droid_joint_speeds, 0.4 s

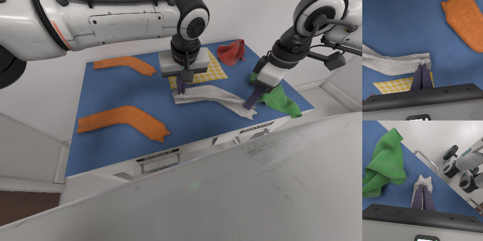R joints 93 83 -84 130 -83 97 -163, 323 -342 795, 0 0 -100, -50 87 0, 4. L joints 102 -10 -97 75 89 -81 77, 467 -135 798, 26 -3 -96, 13 99 0, 2. Torso joints 184. Base. Head -19 58. Camera 135 -22 1138, 50 -17 -85, -32 -95 0

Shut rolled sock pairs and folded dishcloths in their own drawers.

[-0.05, 0.07, -0.03, 0.10, -0.05, -0.06, 0.03, 1.00, -0.03, 0.04, -0.02, 0.12, -0.04, 0.03, 0.09, 1.00, 0.000, 0.000, 0.000, 0.000, 0.00, 0.00]
